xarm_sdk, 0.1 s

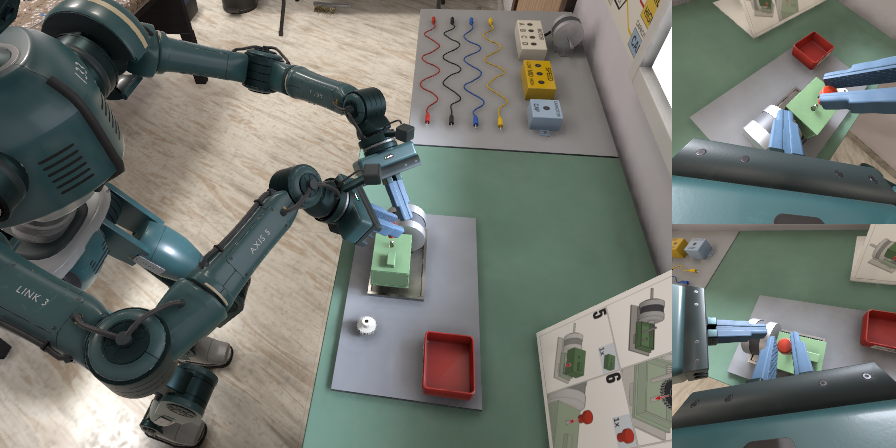R 600 37 904, 66 33 -68, 46 -89 1, 19. L 618 95 871, 44 -61 -67, -82 -58 -1, 0. Base. Camera 635 -497 1531, -16 63 -76, 98 18 -5
right.set_servo_cartesian([600.3, 36.7, 904.4, 179.5, -47.5, 27.5])
right.set_gripper_position(149)
left.set_servo_cartesian([618.0, 95.2, 871.2, -179.2, -48.3, -55.3])
left.set_gripper_position(0)
base.move(0.0, 0.0, 0.0)

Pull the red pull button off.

right.set_servo_cartesian([605.9, 8.7, 903.3, 180.2, -47.4, 26.4])
right.set_gripper_position(0)
left.set_servo_cartesian([618.3, 94.8, 849.6, -180.2, -46.2, -54.5])
base.move(-0.1, 0.0, 0.0)
